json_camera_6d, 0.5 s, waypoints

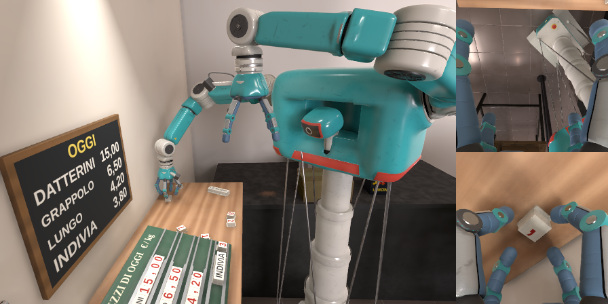R -270 184 1200, 1 95 31, -100 -1 5, 51, tips 0 -32 123, 33 0 123, 0 33 123, -33 0 123. L 50 -48 597, 4 95 31, -68 -20 70, 126, tips 0 73 123, 73 0 123, 0 -73 123, -73 0 123. Base. Camera 573, -4 -95 -31
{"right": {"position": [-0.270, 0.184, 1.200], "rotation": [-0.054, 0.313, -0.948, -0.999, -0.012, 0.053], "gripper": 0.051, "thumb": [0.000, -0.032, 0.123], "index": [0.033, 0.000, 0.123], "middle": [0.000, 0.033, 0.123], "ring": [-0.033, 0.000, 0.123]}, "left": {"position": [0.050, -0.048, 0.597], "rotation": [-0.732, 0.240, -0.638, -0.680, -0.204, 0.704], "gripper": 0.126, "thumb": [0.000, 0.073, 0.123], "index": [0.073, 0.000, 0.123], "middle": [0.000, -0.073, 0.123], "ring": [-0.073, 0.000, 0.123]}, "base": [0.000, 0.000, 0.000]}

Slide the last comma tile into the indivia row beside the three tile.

{"right": {"position": [-0.272, 0.205, 1.206], "rotation": [-0.019, 0.314, -0.949, -1.000, -0.009, 0.017], "gripper": 0.017, "thumb": [0.000, -0.014, 0.124], "index": [0.016, 0.000, 0.123], "middle": [0.000, 0.016, 0.124], "ring": [-0.016, 0.000, 0.123]}, "left": {"position": [0.049, -0.048, 0.597], "rotation": [-0.732, 0.239, -0.638, -0.680, -0.204, 0.704], "gripper": 0.126, "thumb": [0.000, 0.073, 0.123], "index": [0.073, 0.000, 0.123], "middle": [0.000, -0.073, 0.123], "ring": [-0.073, 0.000, 0.123]}, "base": [0.000, 0.000, 0.000]}
